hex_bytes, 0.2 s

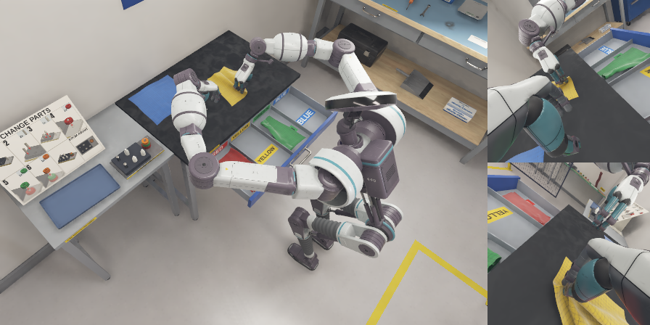R 76 1297 1312, -4 100 3, -66 0 -75, 0, tips 19 50 154, 29 65 156, 5 56 152. L -94 1222 1129, 0 100 1, -66 1 -75, 57, tips 22 -19 153, 30 -97 155, 6 -97 155. Base. Camera 2158, 6 84 54, 100 -7 0

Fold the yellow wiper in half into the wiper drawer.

8DD7FD7F97F8813802FFF800800800800800800800800800800800800800800800841800800800800800800800800800800800800
